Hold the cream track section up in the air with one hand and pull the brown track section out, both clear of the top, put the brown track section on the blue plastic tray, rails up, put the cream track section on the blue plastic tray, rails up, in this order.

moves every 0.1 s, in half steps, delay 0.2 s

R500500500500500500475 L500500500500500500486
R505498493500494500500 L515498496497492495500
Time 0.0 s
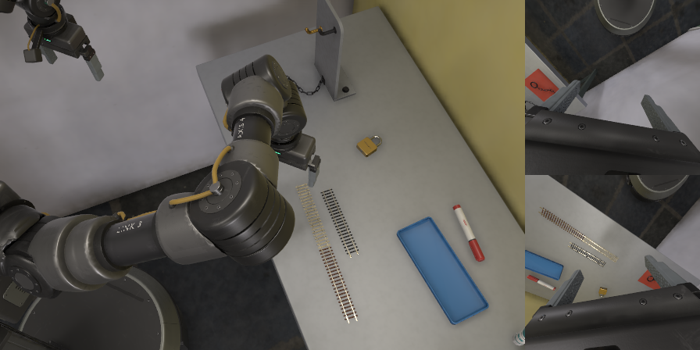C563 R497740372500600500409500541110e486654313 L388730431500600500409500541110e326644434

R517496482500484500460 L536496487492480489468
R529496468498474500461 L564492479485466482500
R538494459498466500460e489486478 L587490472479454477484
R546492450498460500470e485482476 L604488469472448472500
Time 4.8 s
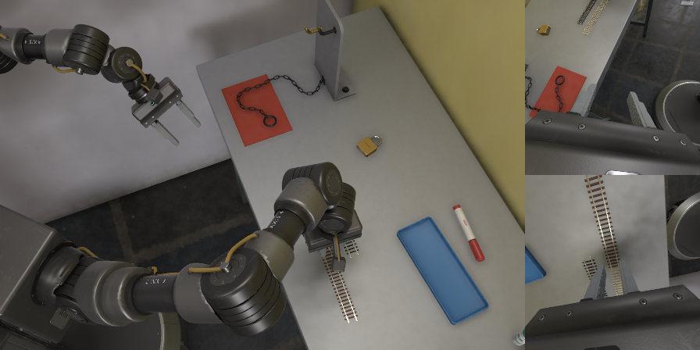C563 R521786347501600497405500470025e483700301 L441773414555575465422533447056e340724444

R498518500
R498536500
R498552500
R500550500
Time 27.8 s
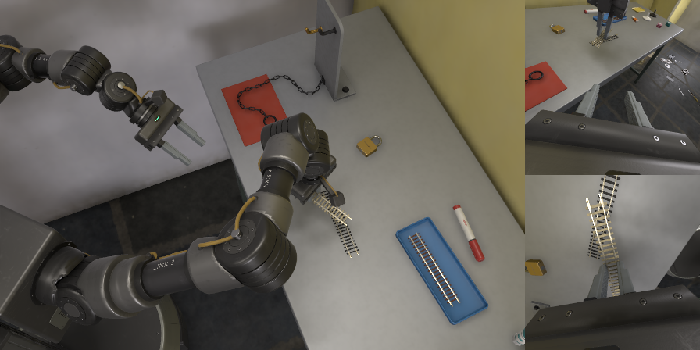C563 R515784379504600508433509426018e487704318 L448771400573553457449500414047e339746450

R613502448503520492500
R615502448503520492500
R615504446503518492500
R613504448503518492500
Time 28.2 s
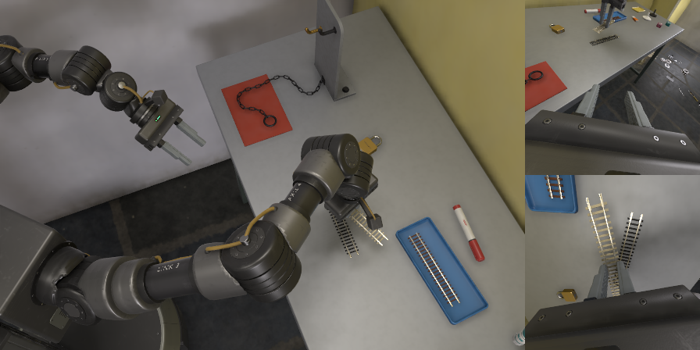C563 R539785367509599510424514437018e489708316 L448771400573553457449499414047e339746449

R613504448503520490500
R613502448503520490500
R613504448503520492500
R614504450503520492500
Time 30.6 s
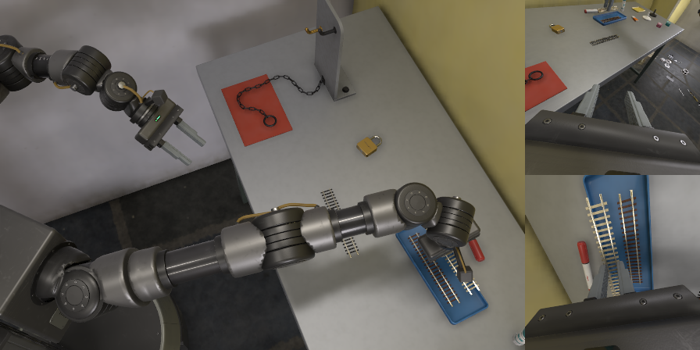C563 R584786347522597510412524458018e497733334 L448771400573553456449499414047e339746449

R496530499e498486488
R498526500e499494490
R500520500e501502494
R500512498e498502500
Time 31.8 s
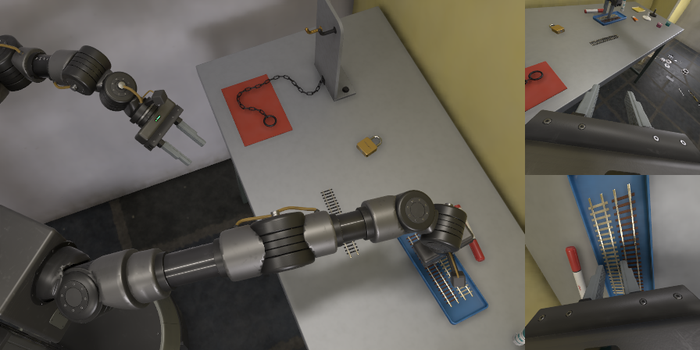C563 R583795346523597509412525459028e496730331 L448771400573553456449499414047e339746449

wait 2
R498476500
R494452499
R474430498
R449424492500500500524
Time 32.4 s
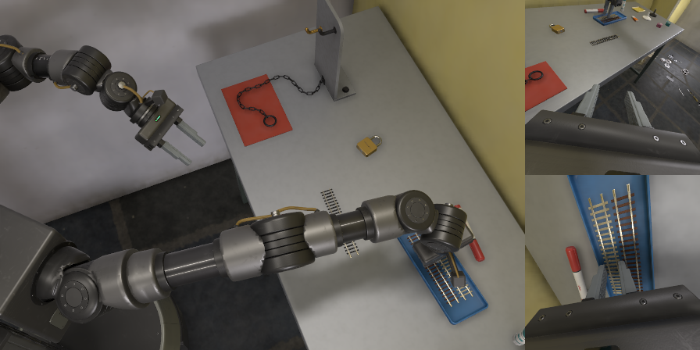C563 R583794346523597509412524459022e496730331 L448771400573553456449499414047e339746449

R425424489
R415432484
R423446485
R441460489e465438452
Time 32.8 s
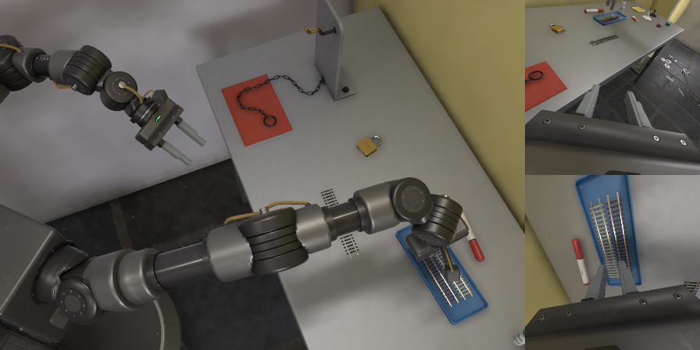C563 R575781346523597510412525459030e492714325 L448771400573553456449499414047e339746449

R464476495
hold
hold
hold
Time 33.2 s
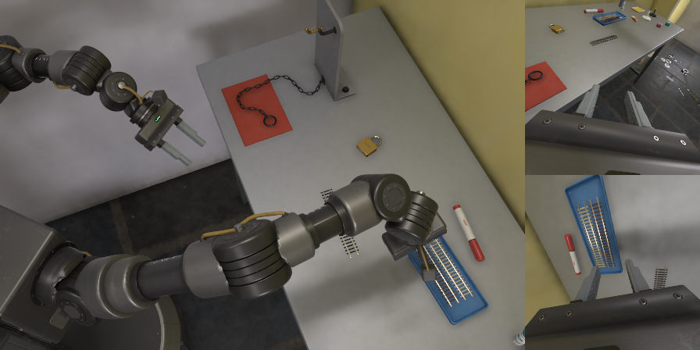C563 R564772343523597510412525459046e485701314 L448771400573553456449499414047e339746449

hold
hold
hold
R500500502
R500500502
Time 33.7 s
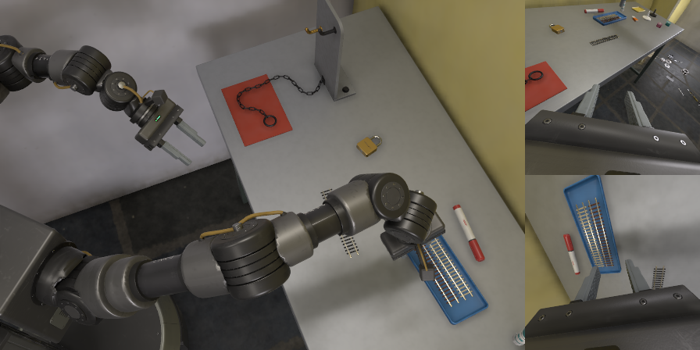C563 R563772343523597509412525459046e485701314 L448771400573553456449499414047e339746449

hold
hold
hold
hold
hold
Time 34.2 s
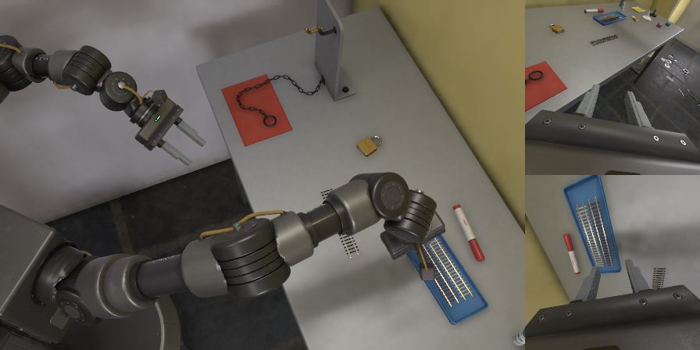C563 R563772343523597509412525459046e485701315 L448771400573553456449499414047e339746449

hold
hold
hold
hold
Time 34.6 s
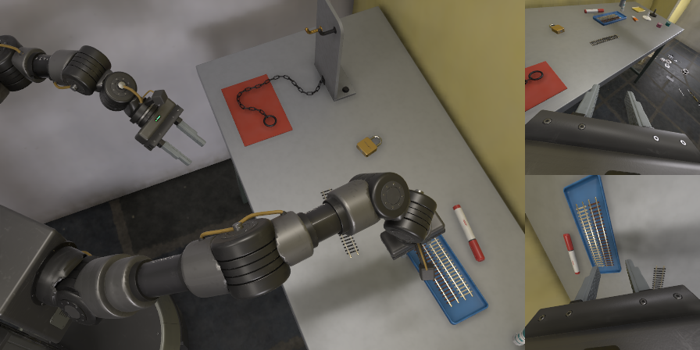C563 R563772343523597509412525459046e485701315 L448771400573553456449499414047e339746449

done
